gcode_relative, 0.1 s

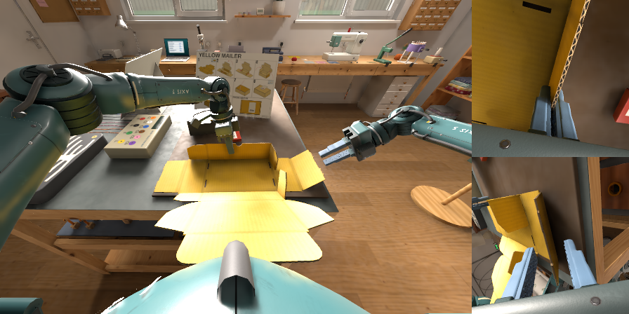R 483 -286 73, -1 78 -62, 2 -62 -78, 35. L 545 18 55, -4 -18 -98, 100 2 -5, 3. Base. Head 0 42. Camera 111 0 408, 75 0 -67, 0 -100 0

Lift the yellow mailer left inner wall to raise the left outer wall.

T1 G91 G1 X-0.1 Y12.7 Z-10.3 A0.2 B-0.1 C0.1 S27.0
T2 G91 G1 X0.0 Y0.0 Z0.0 A0.0 B0.0 C0.0 S0.0
